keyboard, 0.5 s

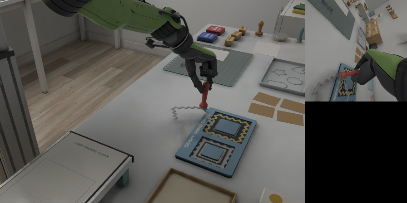R 153 444 769, 25 89 -39, 78 5 62, 6, tips 15 32 124, 15 61 125, 6 45 62, -10 43 56. Camera 549, 0 54 84, 100 0 0

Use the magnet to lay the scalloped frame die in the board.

> d70 f8 s25 e20 l1 x6
